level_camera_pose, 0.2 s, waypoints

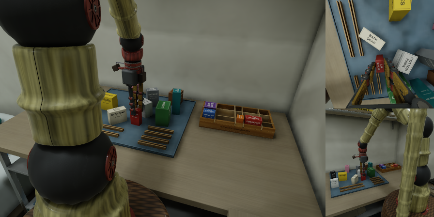R -107 433 772, 0 100 0, 39 0 92, 27. Base. Camera 515, 1 49 87, 100 -1 0
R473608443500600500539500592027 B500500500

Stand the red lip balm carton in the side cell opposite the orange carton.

R473608443500600500539500592022
